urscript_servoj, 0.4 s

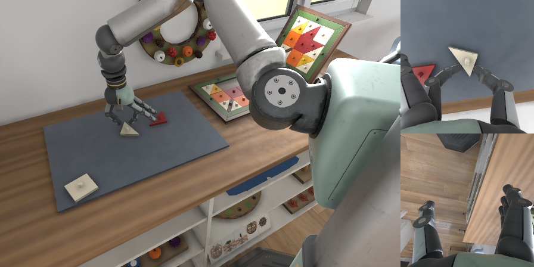R joints 144 31 -115 119 -73 42 113, 424 -138 247, -1 -1 -100, 47 88 -1, 126, tips 0 -75 145, 23 74 147, 0 74 147, -23 74 147. L joints 128 33 101 98 53 26 66, 227 705 60, 1 0 -100, -39 92 -1, 23, tips 0 21 144, 23 -103 129, 0 -19 146, -23 -103 129. Torso joints 675. Base. Camera -406 294 646, 73 16 -67, 24 -97 3
servoj([2.5084, 0.5415, -2.0140, 2.0833, -1.2655, 0.7296, 1.9639]) # right
rq_move(0) # right
set_thumb([0.000, -0.075, 0.145]) # right
set_index([0.023, 0.074, 0.147]) # right
set_middle([0.000, 0.074, 0.147]) # right
set_ring([-0.023, 0.074, 0.147]) # right
servoj([2.2365, 0.5818, 1.7626, 1.7079, 0.9225, 0.4544, 1.1566]) # left
rq_move(209) # left
set_thumb([0.000, 0.021, 0.144]) # left
set_index([0.023, -0.103, 0.129]) # left
set_middle([0.000, -0.019, 0.146]) # left
set_ring([-0.023, -0.103, 0.129]) # left
set_torso([0.675])
set_base([0.000, 0.000, 0.0000])

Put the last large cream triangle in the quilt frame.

servoj([2.2091, 0.5983, 1.7944, 1.7104, 0.9064, 0.4235, 1.1504]) # left
set_ring([-0.023, -0.102, 0.130]) # left
set_base([0.000, 0.000, -0.0002])
